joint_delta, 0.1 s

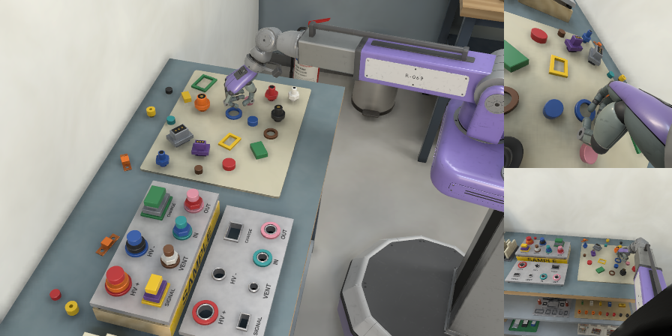R joints 4 85 144 27 -64 -55, 730 40 30, -6 -5 -100, 72 69 -7, 0, tips 17 34 104, 18 62 105, 6 36 86, -9 31 78, -18 32 70. Torso joints 696. Base. Camera 230 1204 1086, 25 -64 -72, -93 -38 1

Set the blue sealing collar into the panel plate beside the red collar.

R501495501497508498501t500500500i500500500m500500500r500500499l500500500 B500500500
